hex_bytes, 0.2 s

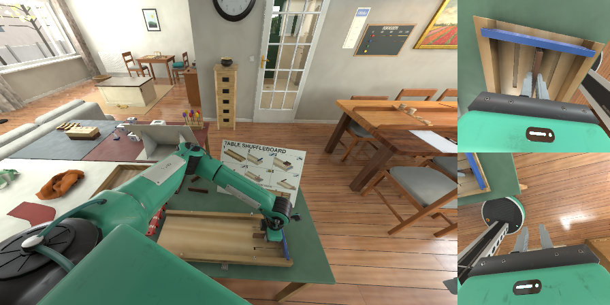R 463 399 58, -1 100 0, 100 1 -4, 24. L 160 697 270, -6 100 0, -4 -1 -100, 9. Base. Head 26 40. Camera 739, 0 65 76, 100 0 0

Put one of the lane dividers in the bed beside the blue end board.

800800800800800800C878037FA81C800800800FFF800800800800800
